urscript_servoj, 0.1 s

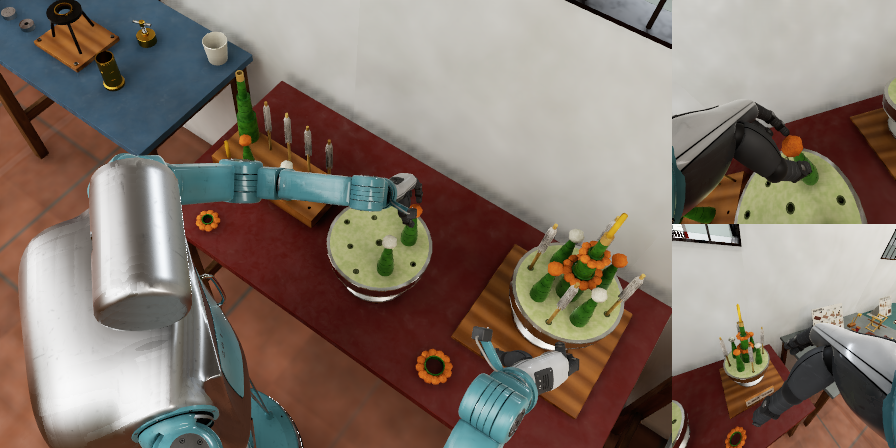R joints 75 50 -44 98 -114 76 -113, 573 -236 552, 17 55 -82, 96 -29 0, 96, tips 15 -12 123, 21 106 124, 4 106 125. L joints 44 21 -41 88 4 -87 90, 600 212 284, 27 -20 -94, -64 -76 -2, 33, tips 24 -12 124, 21 -79 126, 5 -40 64. Torso joints 439. Camera 165 -466 1533, 18 48 -86, 94 -33 1
servoj([1.3023, 0.8739, -0.7656, 1.7169, -1.9902, 1.3292, -1.9672]) # right
rq_move(0) # right
set_thumb([0.015, -0.012, 0.123]) # right
set_index([0.021, 0.106, 0.124]) # right
set_middle([0.004, 0.106, 0.125]) # right
servoj([0.7688, 0.3744, -0.7081, 1.5297, 0.0751, -1.5140, 1.5641]) # left
rq_move(168) # left
set_thumb([0.024, -0.012, 0.124]) # left
set_index([0.021, -0.079, 0.126]) # left
set_middle([0.005, -0.040, 0.064]) # left
set_torso([0.439])

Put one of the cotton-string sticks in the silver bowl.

rq_move(179) # left
set_thumb([0.022, -0.015, 0.124]) # left
